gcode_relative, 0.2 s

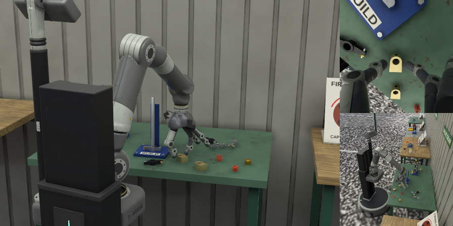R 535 -59 41, 0 0 -100, 89 -45 0, 40, tips 0 -33 175, 30 121 160, 0 31 178, -30 125 157. Base. Camera -1255 -839 757, 87 41 -27, 42 -91 1

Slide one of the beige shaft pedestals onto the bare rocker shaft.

G91 G1 X-0.8 Y0.1 Z-9.5 A0.0 B0.0 C0.0 S33.2
M100 (thumb) 0.0 3.3 0.0
M100 (middle) 0.0 -3.6 -0.1
